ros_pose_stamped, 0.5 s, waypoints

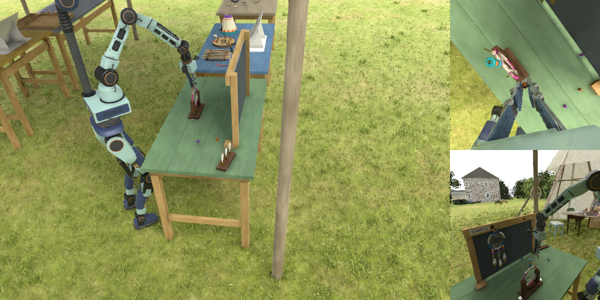R 542 -78 268, 16 8 -98, 45 -89 0, 14. Base. Camera -334 -1994 1360, 39 68 -62, 85 -52 -5
pose: {position: {x: 0.5420, y: -0.0780, z: 0.2683}, orientation: {x: -0.969, y: -0.229, z: -0.088, w: 0.019}}
gripper: {position: 0.0141}
base: {forward: 0.0000, left: 0.0000, turn_left: 0.000}

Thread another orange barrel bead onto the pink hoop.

pose: {position: {x: 0.5443, y: 0.0674, z: 0.2817}, orientation: {x: -0.963, y: -0.256, z: -0.088, w: 0.023}}
gripper: {position: 0.0086}
base: {forward: -0.0001, left: 0.0000, turn_left: 0.000}
